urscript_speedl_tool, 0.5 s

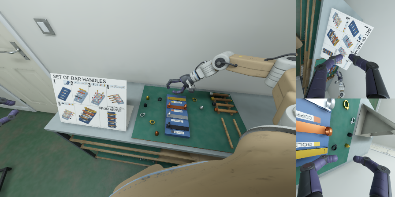R 135 470 478, -71 70 6, -70 -71 -4, 36, tips 0 -27 130, 0 25 131. L -439 279 203, 22 67 71, -33 -64 70, 14, tips 0 16 146, 0 -15 147. Base. Head -26 49. Camera 1410, 0 75 66, 100 0 0

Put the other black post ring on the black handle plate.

speedl(in_tool([-0.043, 0.010, 0.086, 0.42, 0.31, -1.49]), a=5) # right
rq_move(184) # right
set_thumb([0.000, 0.000, 0.000]) # right
set_index([0.000, 0.000, 0.000]) # right
speedl(in_tool([0.001, 0.000, 0.000, 0.00, 0.00, 0.00]), a=5) # left
rq_move(227) # left
set_thumb([0.000, 0.000, 0.000]) # left
set_index([0.000, 0.000, 0.000]) # left
set_base([0.000, 0.000, 0.000])
set_head([0.00, 0.00])
